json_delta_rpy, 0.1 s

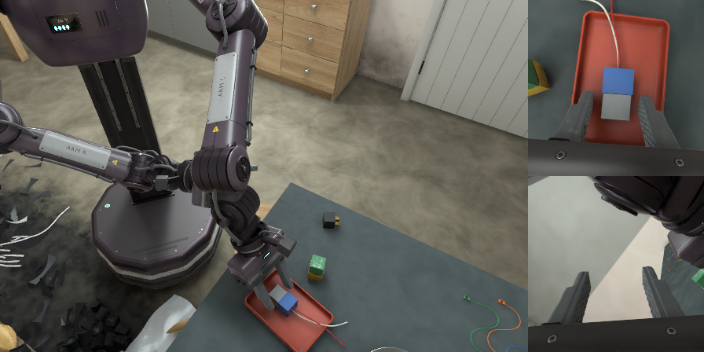R 561 254 166, 63 73 27, 63 -27 -73, 52. L 732 258 35, 42 24 -87, 50 -87 0, 46. Camera 1018 130 728, -63 21 -75, 31 95 1

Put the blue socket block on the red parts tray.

{"left": {"position": {"x": -1.4, "y": -0.7, "z": 10.0}}}
